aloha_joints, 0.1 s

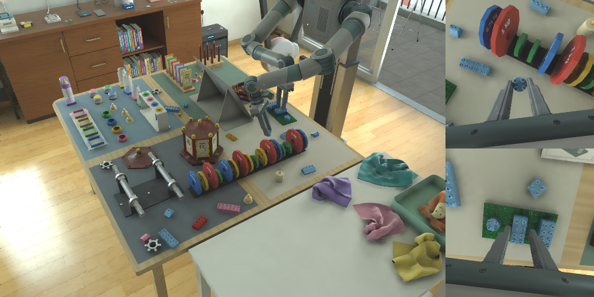R joints 58 -1 -84 94 -122 97 95, 462 140 846, 1 0 -100, -7 -100 0, 41. L joints 80 25 -102 58 82 -92 -22, 703 323 879, -20 31 -93, 84 54 0, 30. Torso joints 786. Base. Camera 1712 1479 2024, -41 -65 -64, -84 54 0
[1.402, 0.434, -1.776, 1.010, 1.432, -1.607, -0.385, 0.24, 1.018, -0.018, -1.471, 1.644, -2.133, 1.700, 1.664, 0.32, 0.786, 0.000, 0.000, 0.000]

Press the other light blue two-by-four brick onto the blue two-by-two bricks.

[1.481, 0.503, -1.759, 1.210, 1.453, -1.688, -0.318, 0.00, 1.102, 0.070, -1.425, 1.758, -2.022, 1.744, 1.559, 0.32, 0.786, 0.000, 0.000, 0.000]
